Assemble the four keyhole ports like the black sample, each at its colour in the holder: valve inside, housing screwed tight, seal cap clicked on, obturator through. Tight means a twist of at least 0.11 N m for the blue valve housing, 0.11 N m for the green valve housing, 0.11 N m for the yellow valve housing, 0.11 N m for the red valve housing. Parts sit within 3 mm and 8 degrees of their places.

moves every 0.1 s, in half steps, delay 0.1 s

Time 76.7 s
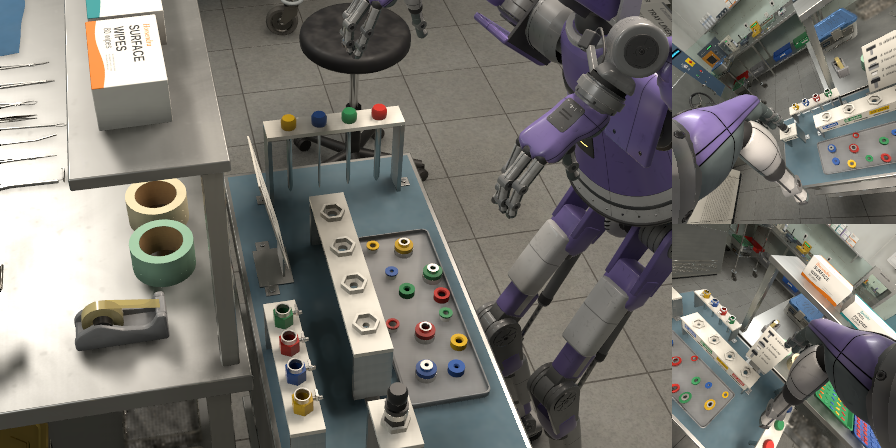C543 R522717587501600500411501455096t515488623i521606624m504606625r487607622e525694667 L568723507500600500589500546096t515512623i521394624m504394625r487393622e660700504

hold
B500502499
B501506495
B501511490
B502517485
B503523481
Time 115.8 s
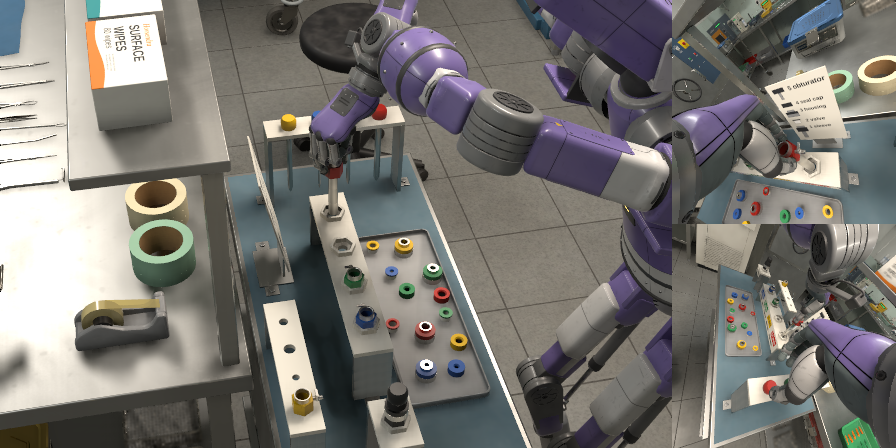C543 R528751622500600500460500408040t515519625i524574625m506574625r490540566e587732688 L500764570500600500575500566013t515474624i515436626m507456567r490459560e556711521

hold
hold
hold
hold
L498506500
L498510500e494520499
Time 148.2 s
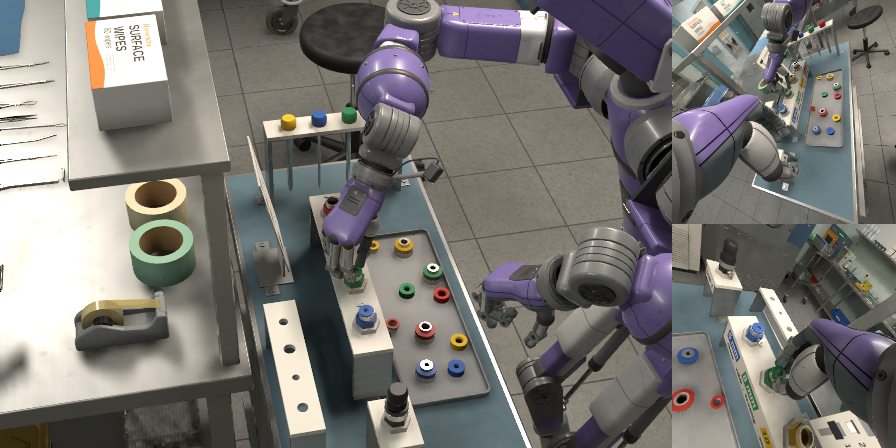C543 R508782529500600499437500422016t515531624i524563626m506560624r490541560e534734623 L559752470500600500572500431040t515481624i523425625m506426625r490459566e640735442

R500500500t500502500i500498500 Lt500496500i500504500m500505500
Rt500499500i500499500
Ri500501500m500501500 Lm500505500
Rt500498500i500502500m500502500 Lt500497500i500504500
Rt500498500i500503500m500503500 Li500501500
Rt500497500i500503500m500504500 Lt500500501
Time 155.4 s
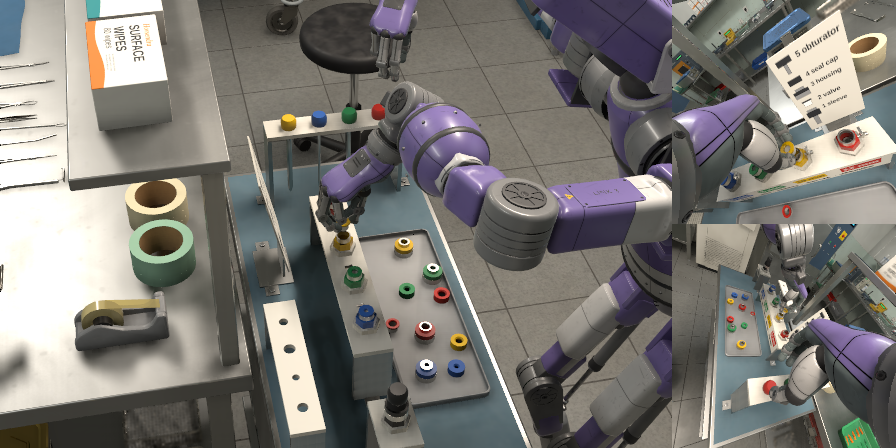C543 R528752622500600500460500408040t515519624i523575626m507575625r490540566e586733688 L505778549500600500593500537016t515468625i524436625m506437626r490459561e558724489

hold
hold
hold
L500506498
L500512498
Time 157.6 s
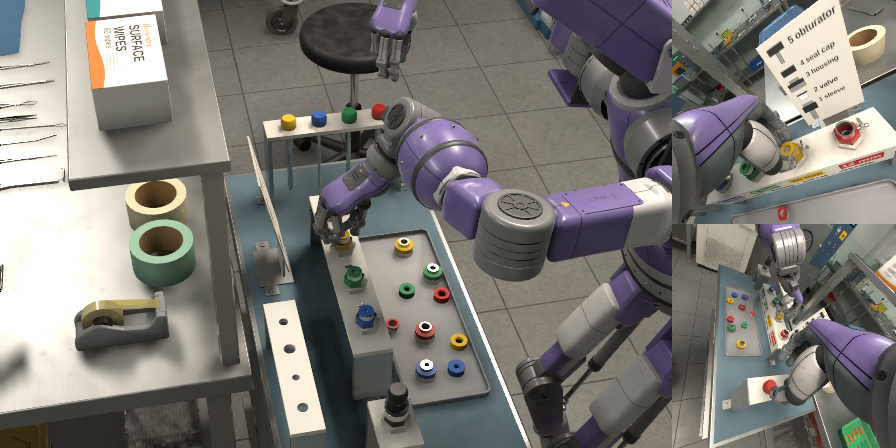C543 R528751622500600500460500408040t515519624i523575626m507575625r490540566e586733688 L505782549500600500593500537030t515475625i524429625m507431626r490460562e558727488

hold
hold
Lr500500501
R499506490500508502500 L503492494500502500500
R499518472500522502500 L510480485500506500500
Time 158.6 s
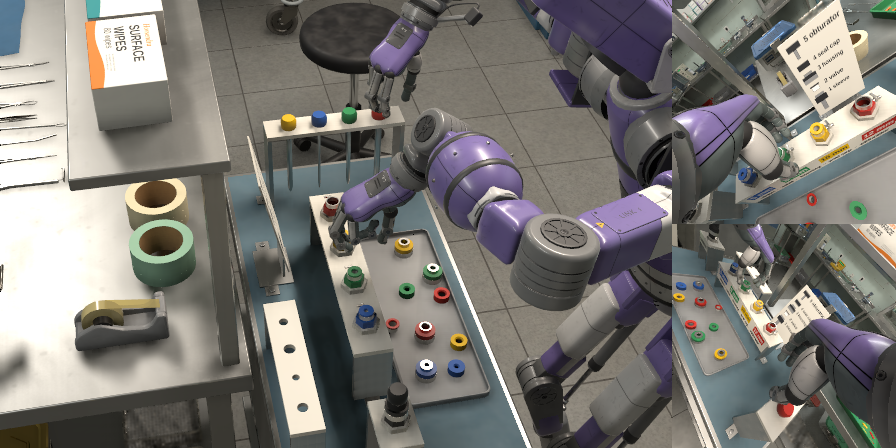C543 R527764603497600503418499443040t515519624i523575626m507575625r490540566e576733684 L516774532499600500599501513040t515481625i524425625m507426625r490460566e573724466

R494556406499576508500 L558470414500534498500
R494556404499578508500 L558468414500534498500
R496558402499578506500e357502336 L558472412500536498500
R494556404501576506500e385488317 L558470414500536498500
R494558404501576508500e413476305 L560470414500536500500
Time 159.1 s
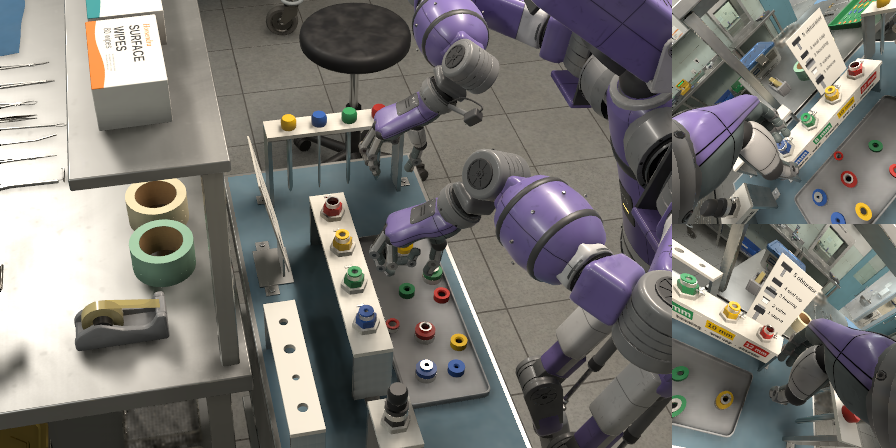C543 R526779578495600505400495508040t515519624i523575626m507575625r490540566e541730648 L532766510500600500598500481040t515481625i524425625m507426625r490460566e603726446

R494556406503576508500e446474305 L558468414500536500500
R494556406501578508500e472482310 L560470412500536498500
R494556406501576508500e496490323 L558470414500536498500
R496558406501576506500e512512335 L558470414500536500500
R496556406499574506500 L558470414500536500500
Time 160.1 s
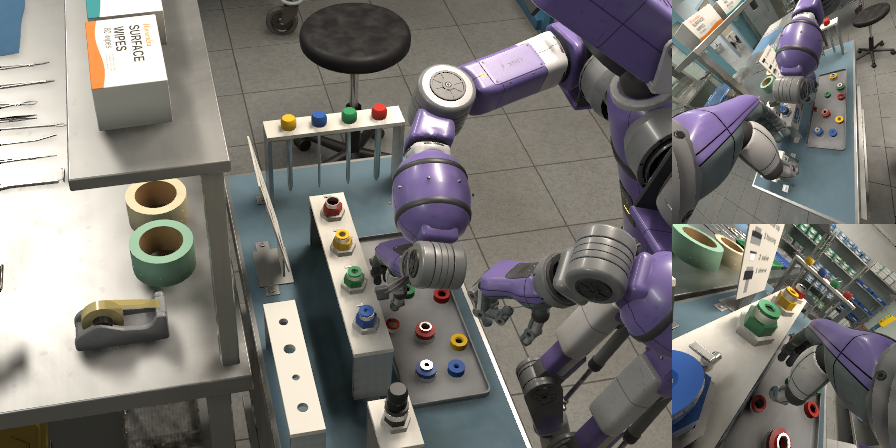C543 R524805536496599514471486595040t515519624i523575626m507575625r490540566e544740574 L559752470499600501573501431040t515481625i524425625m507426625r490460566e640735442

hold
hold
hold
hold
R500512500
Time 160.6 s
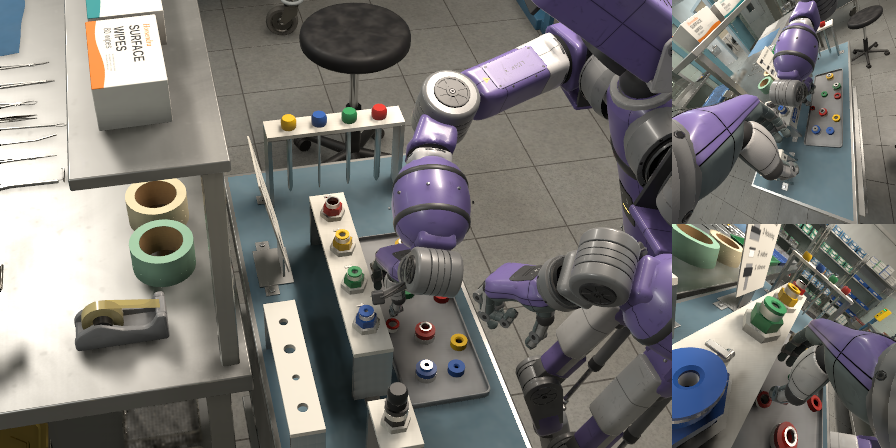C543 R523806535496599514472486595040t515519624i523575626m507575625r490540566e544740574 L559752470500600500573500431040t515481625i524425625m507426625r490460566e640735442

R498522500
R500522500
R500516500e500520504
R500514500
R498512500
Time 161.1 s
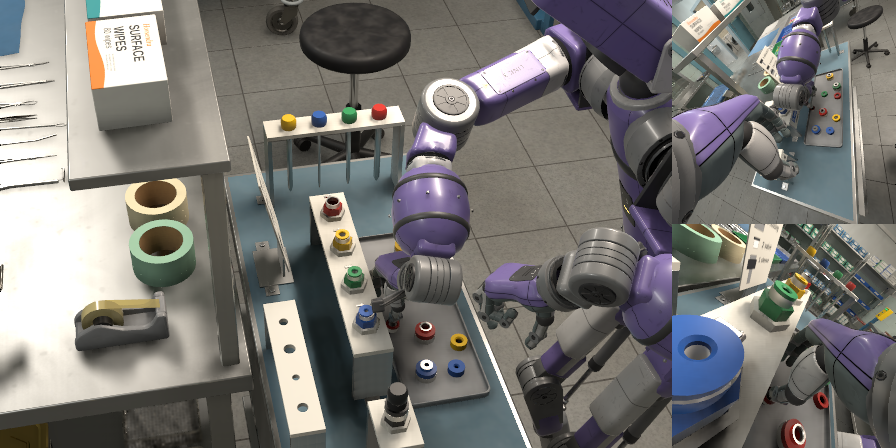C543 R523811535496599514472486595040t515519624i523575626m507575625r490540566e545744573 L559752470500600500573500431040t515481625i524425625m507426625r490460566e640735442

hold
hold
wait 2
R500502500
R500504500
hold
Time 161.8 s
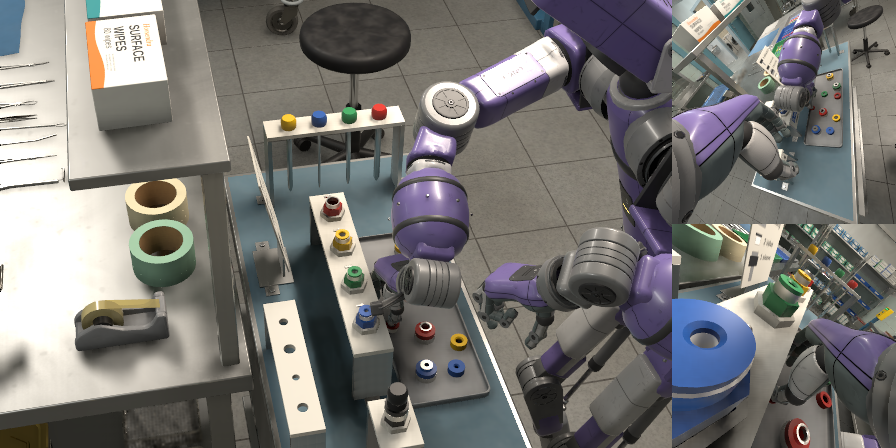C543 R523812535496599514472486595040t515519624i523575626m507575625r490540566e545745573 L559752470500600500573500431040t515481625i524425625m507426625r490460566e640735442

hold
hold
hold
R500502500
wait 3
R502502500
R504502500
R510502499t500499501
R516502498
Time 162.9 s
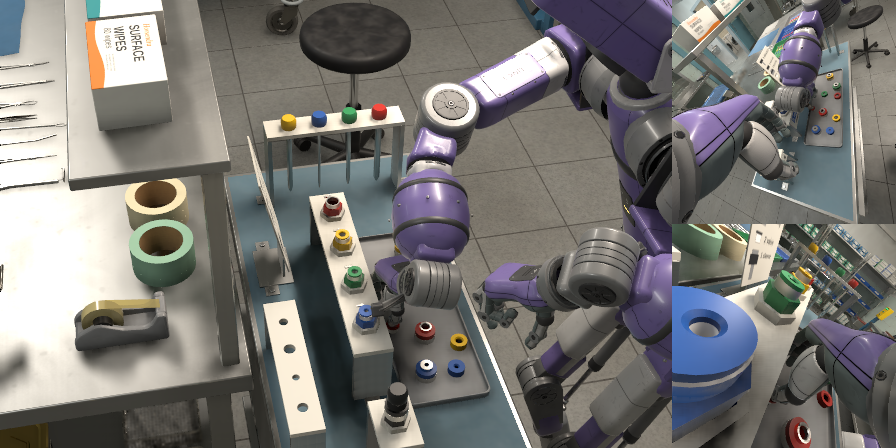C543 R524812535496599513472486595040t515520624i523575626m507575625r490540566e545745573 L559752470500600500573500431040t515481625i524425625m507426625r490460566e640735442

R518502498
R516502496
Rt499498500
R504502500
Rt499497500
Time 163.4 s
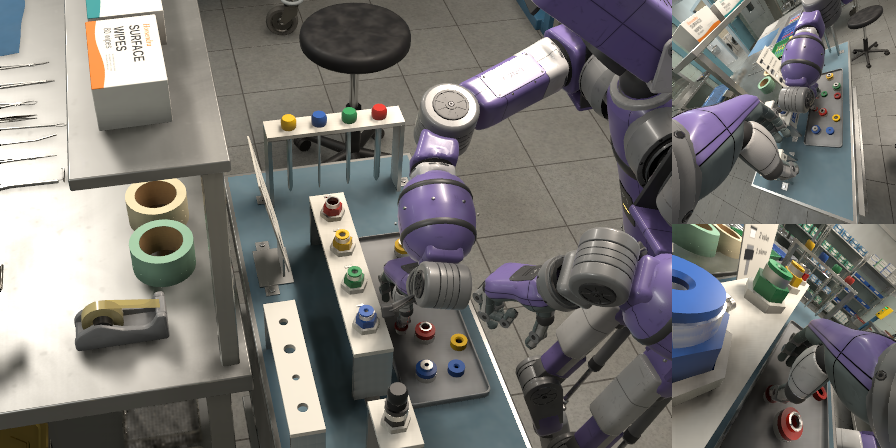C543 R527812534496599513472486595039t515520625i523575626m507575625r490540566e545746573 L559752470500600500573500431040t515481625i524425625m507426625r490460566e640735442

R500502500
hold
hold
hold
Rt501499500
hold
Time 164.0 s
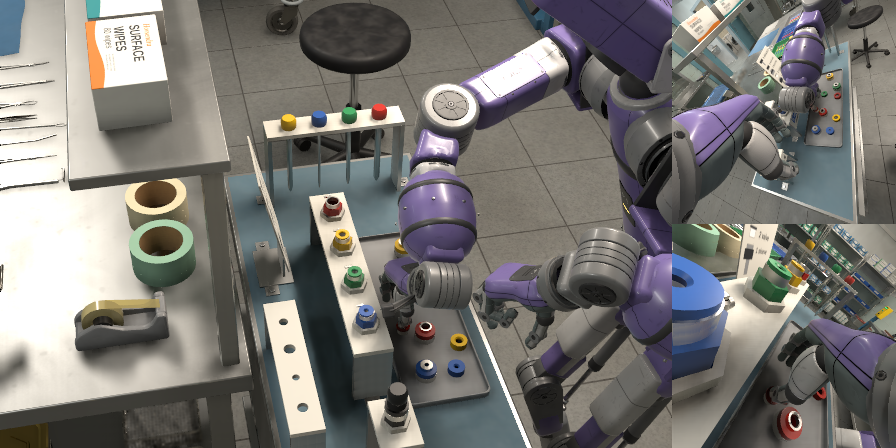C543 R527812535496599513472486595041t514519625i523575626m507575625r490540566e545746573 L559752470500600500573500431040t515481625i524425625m507426625r490460566e640735442

Lt500497500i500501500m500502500
R500490502e498484500 Li500501500m500501500
R500472504500496500500e495468505 Lt500494499i500502500m500503499r500500499
R499454524500482498500e478452533 L493506511500504500500t500498500i500503500m500503500r500501500
R500444550500462496500t500501500e462444569 L487518526500510500500t500496499i500501500m500502500r500501500
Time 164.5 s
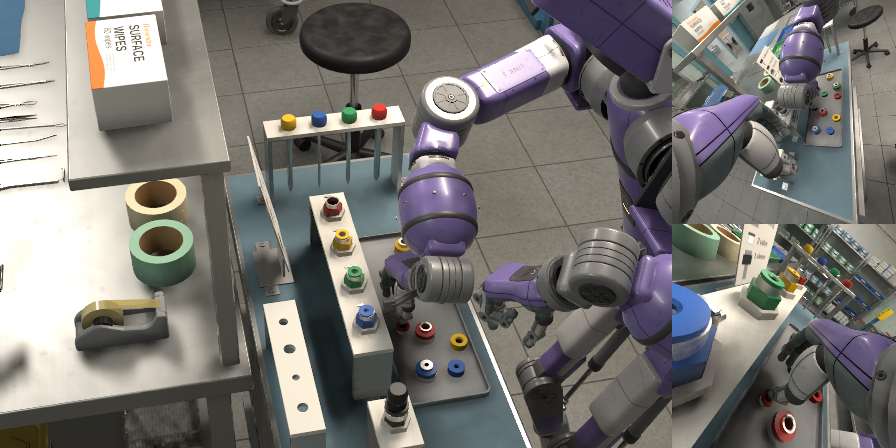C543 R527807536496599513467486593041t515518625i523575626m507575625r490540566e543740576 L559752471500600500572500431033t515476624i524427625m507429625r490460565e640734442

R499442573500444496500 L476536549500518500500t500501500m500500501r500500501
R498442583500434496500e470412602 L466546567500526500500i500502500m500501500
R501442591501428494500e486386613 L461556577500530500500t500501500
R503444592503428494500e497398625 L459558580500530500500
R505446592503428494500e506426642 L459558578500530500500
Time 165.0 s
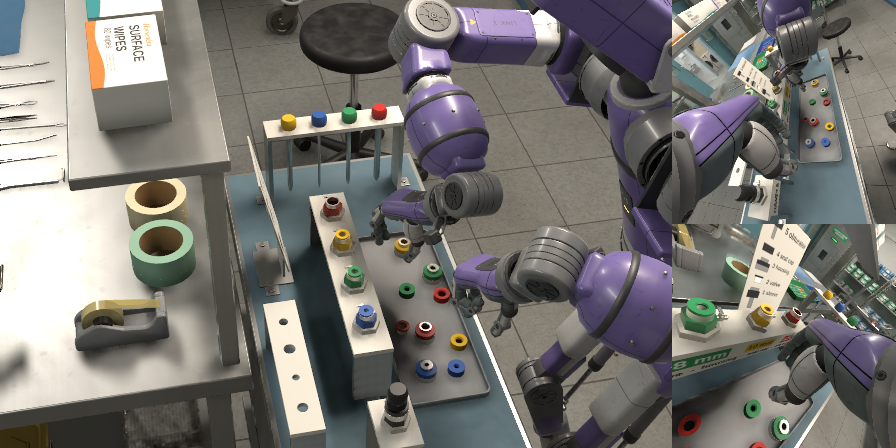C543 R527791558493599509420489559041t515519625i523575626m507575625r490540566e536716605 L550764487501600500555500416031t515476624i524430625m506430625r490460566e627733441

R503444592501428492500e522440663 L459558580500532502500
R503446592501430492500e540462676 L459558578500530502500
R503446590501430494500e561488696 L461556577500530502500
R501444593501428494500e590512705 L459558580500530500500
R497444593501428492500e619534695 L461558577500530500500
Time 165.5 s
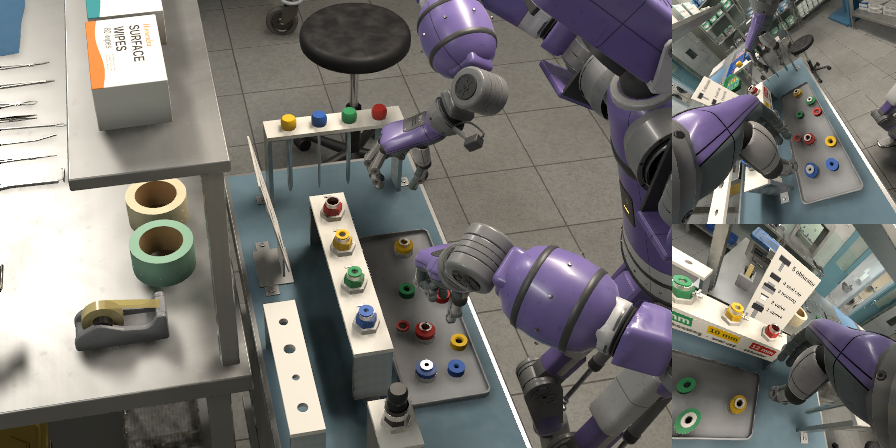C543 R528777581494600505400494497041t515519625i523575626m507575625r490540566e549709653 L539780508500600500529500404031t515476624i524430625m506430625r490460566e605734445

R499446591501430494500 L463558573500528500500
R502452584501434494500 L466554567500526502500e424516538
R502450582501434494500 L471554556500522502500e432516539
R500448583499434494500 L477556543500518500500e451522530
R498450585500434496500 L484556532500512500500e465526525
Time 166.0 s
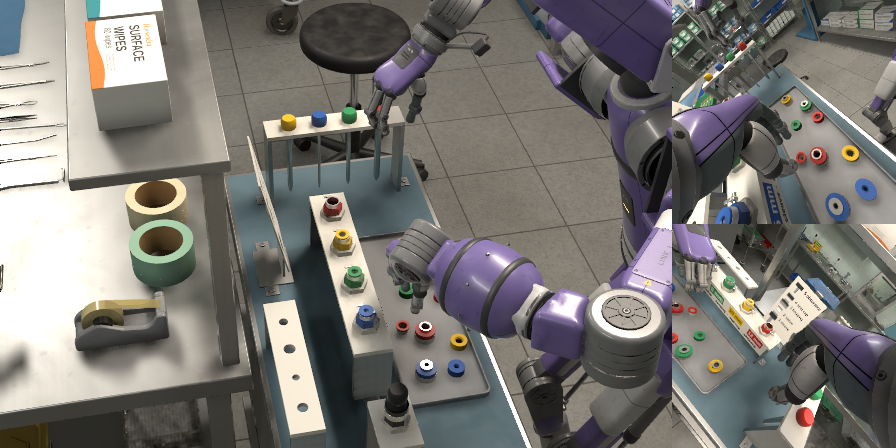C543 R528763604497600501421498439041t515519625i523575626m507575625r490540566e581726685 L531795525501600500506500400031t515476624i524430625m506430625r490460566e585739455

R498450585501432496500 L490554519500508502500e478524517
R499454577501436496500 L495550511
R501462560501450496500 L497542504
R501476540501468496500 L498532502
R500490518502484498500 L500516498500500500500
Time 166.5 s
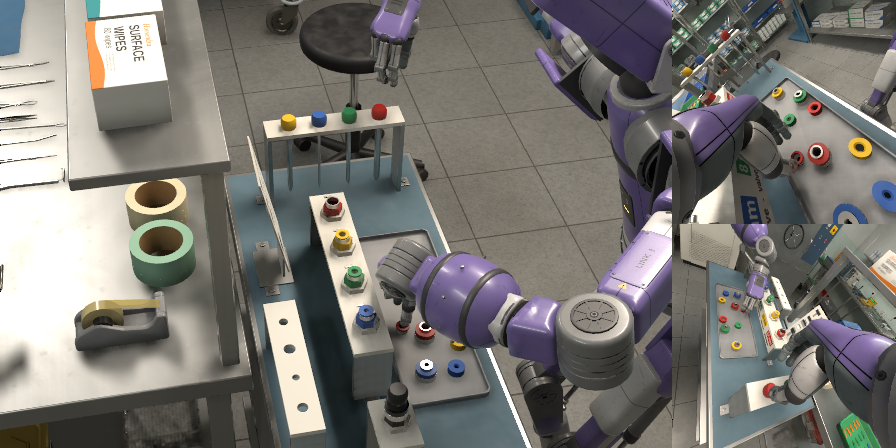C543 R528752622499600499458499409041t515519625i523575626m507575625r490540566e588732688 L529807528500600500503500400031t515476624i524430625m506430625r490460566e581744458

hold
L500500498
L500500500
hold
hold
R500502502
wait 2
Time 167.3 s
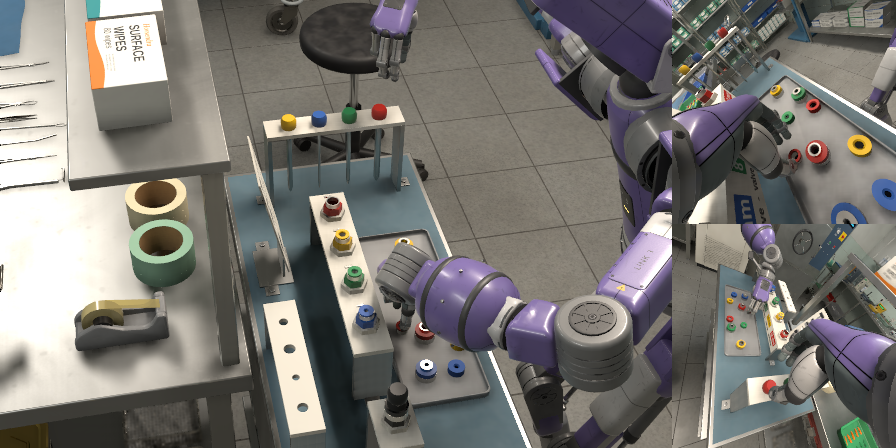C543 R528752622500600500460500408041t515519625i523575626m507575625r490540566e588732688 L529808528500600500503500400031t515476624i524430625m506430625r490460566e582745458

R498500500
hold
hold
L500510500
L502522500
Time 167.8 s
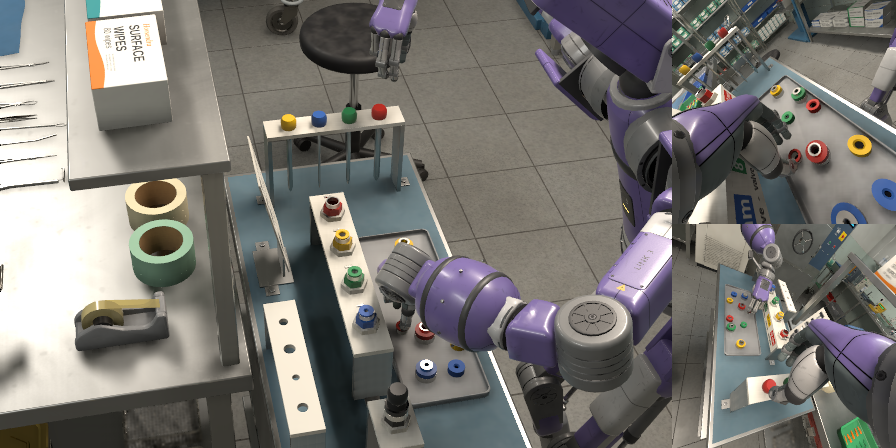C543 R528752622500600500460500408041t515519625i523575626m507575625r490540566e588732688 L529808528500600500503500400031t515476624i524430625m506430625r490460566e582745458

L502528500
L500528500
L500518500
hold
hold
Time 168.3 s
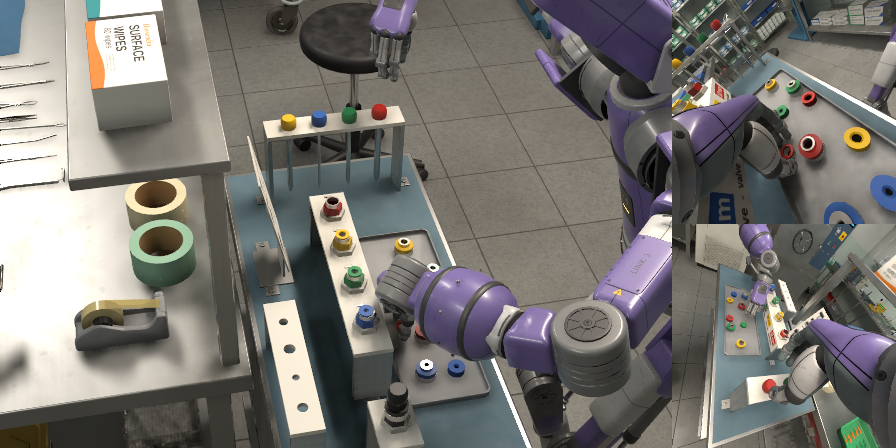C543 R528752622500600500460500408041t515519625i523575626m507575625r490540566e588732688 L529814528500600500503500400031t515476624i524430625m506430625r490460566e581748458

L500500500t500499500i500501500m500502500
Lt500496500i500505500m500505500
Lm500505500
Lt500496500i500505500m500505500
Lt500496500i500505500m500505500
Lt500496500i500505500m500505500
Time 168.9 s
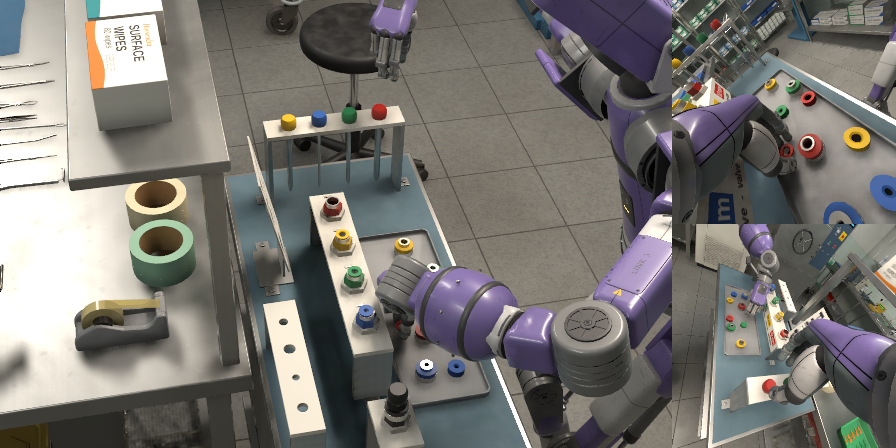C543 R528752622500600500460500408041t515519625i523575626m507575625r490540566e588732688 L529814528500600500503500400021t515472624i524435625m506436625r490460566e581748458

Lt500496500i500505500m500505500
Lt500501500i500505500m500500499
Lt500498499i500501499m500502499
Lt500494498r500500498
Lm500503499r500500497
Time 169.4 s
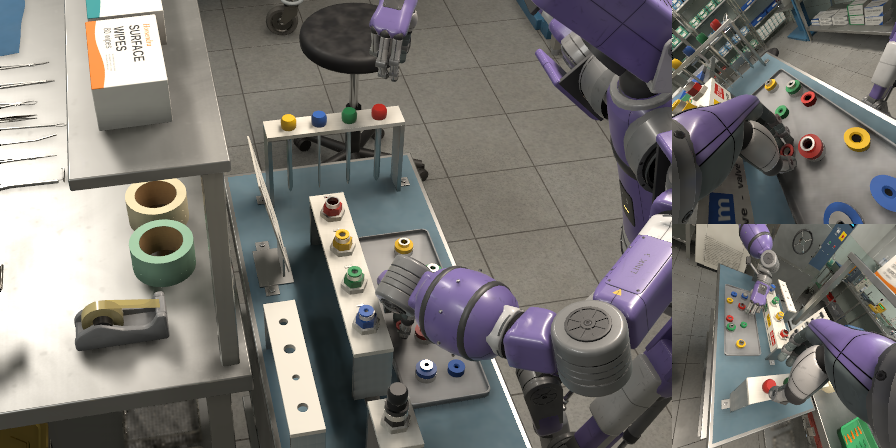C543 R528752622500600500460500408041t515519625i523575626m507575625r490540566e588732688 L529814528500600500503500400017t515472624i524440625m507439625r490460566e581748458

L500484500i499501500
L500464500t500496500i499502500r500500497
L498442500i499503500
L496426502500498500500r500499498e503462494
L491416511502488500500e500456496
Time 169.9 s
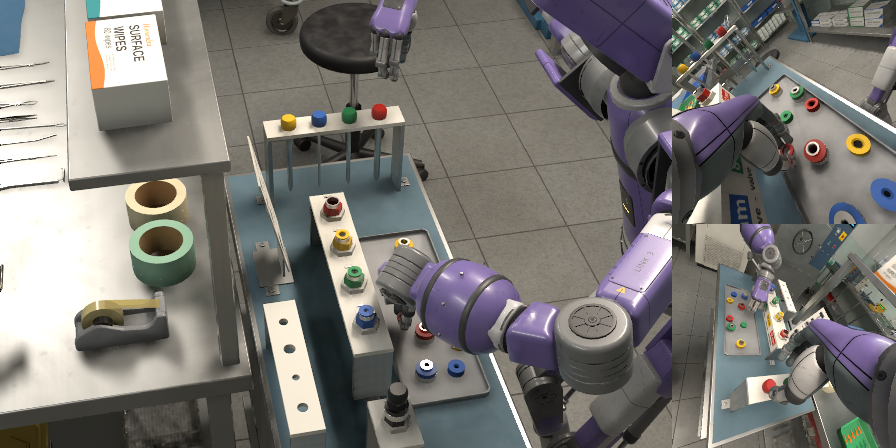C543 R528752622500600500460500408041t515519625i523575626m507575625r490540566e588732688 L529805528500600500503500400017t515471625i523439625m507439625r490460562e582743457

L487416522500476498500e496454500
L476428537500460498500e491456507
L464436553500444500500e480450519
L458454564500434500500e471444530
L452462570500426500500
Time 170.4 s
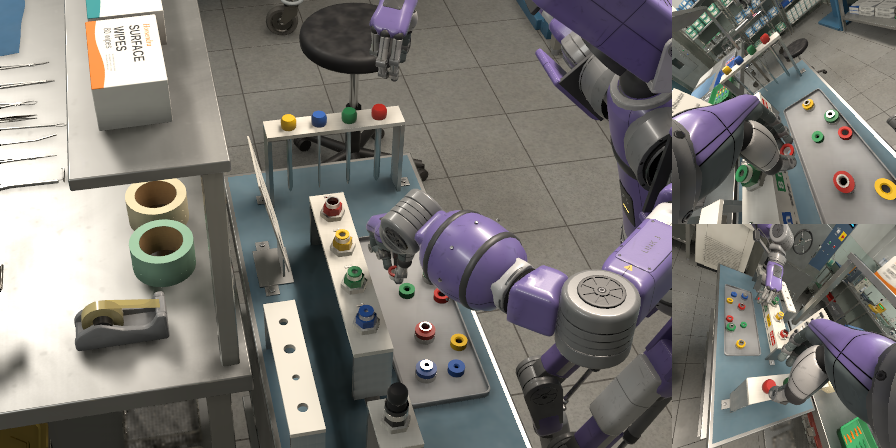C543 R528752622500600500460500408041t515519625i523575626m507575625r490540566e588731688 L523785537500600500537500407017t515471625i523439626m507439625r490459561e578730461

L451470573500422500500
L451476575500420500500
L449476577500418502500
L445474577500416502500
L447478575500418502500e446468618
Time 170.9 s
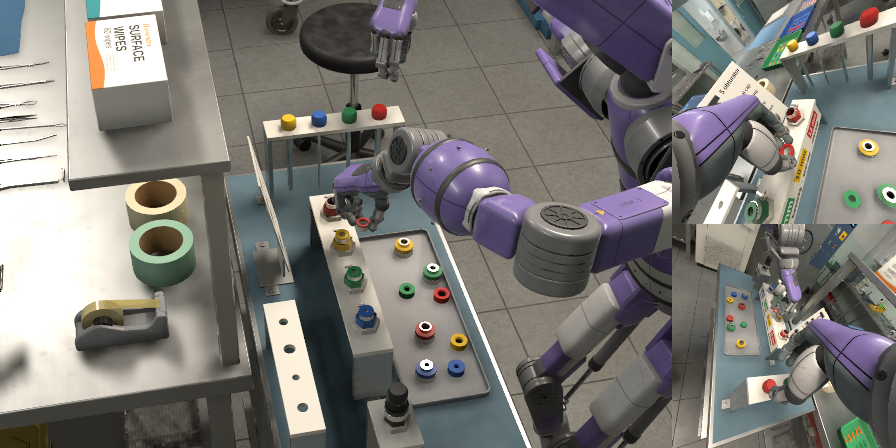C543 R528752622500600500460500408041t515519625i523575626m507575625r490540566e588731688 L510778557501600500589499454017t515471625i523439626m507439625r490459561e564717482

L452488570500426502500e455474624
L464504553500442502500e468494599
R500498500500500500500 L481514529498468502500e481504561
L495524507500488500500
hold
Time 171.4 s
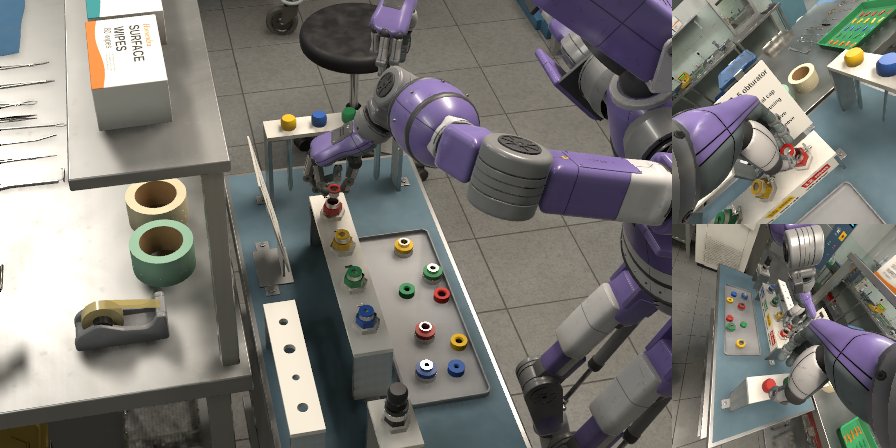C543 R528752623500600500460500408041t515519625i523575626m507575625r490540566e588731688 L501778570500600500600500502017t515471625i523439626m507439625r490459561e556715502

L500504500
hold
hold
hold
L498506498
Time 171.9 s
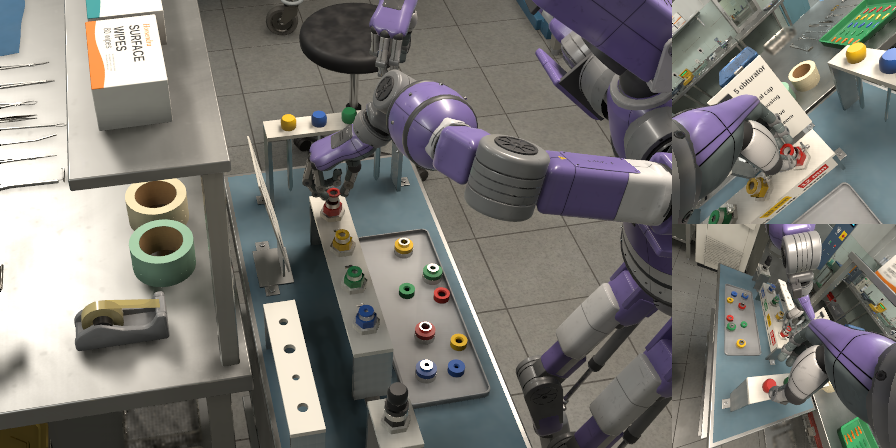C543 R528752622500600500460500408041t515519625i523575626m507575625r490540566e588731688 L501779570500600501600500503017t515471625i523439626m507439625r490459561e556715502

L498512498
L498514500
L500514500
L500512500
L500510500
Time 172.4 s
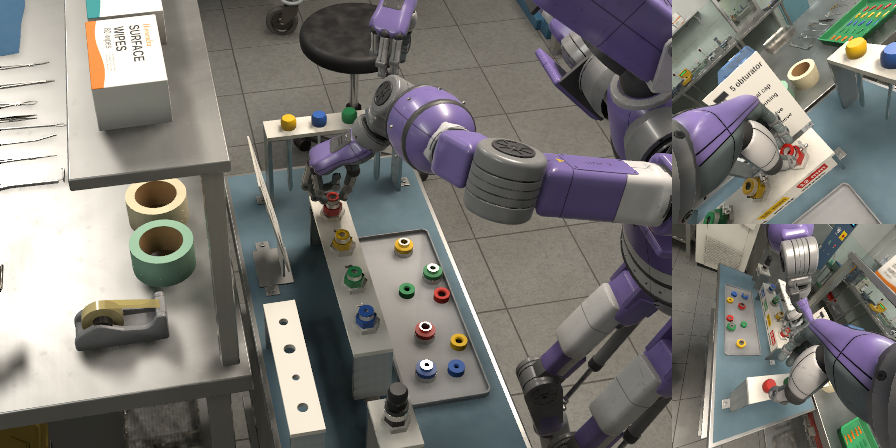C543 R528752622500600500460500408041t515519625i523575626m507575625r490540566e588731688 L500782570500600501600500502017t515471625i523439626m507439625r490459561e556717502

L500506500
hold
hold
hold
Lt500496499i500501500m500502500r500500499
Lt500499500m500501500r500500499
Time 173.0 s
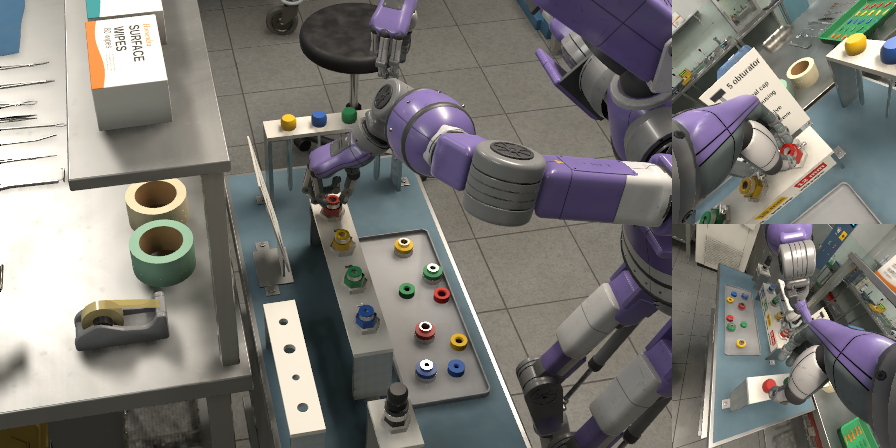C543 R528752622500600500460500408041t515519625i523575626m507575625r490540566e588731688 L500782570500600501600500502016t515471625i523439626m507439625r490459561e556717503

Lt500501500i500499500m500499500r500500501
Lt500502500i500499500r500500501
Lt500502500i500498500m500498500
Lt500503500i500497500m500497500
Lt500505500i500493500m500494500
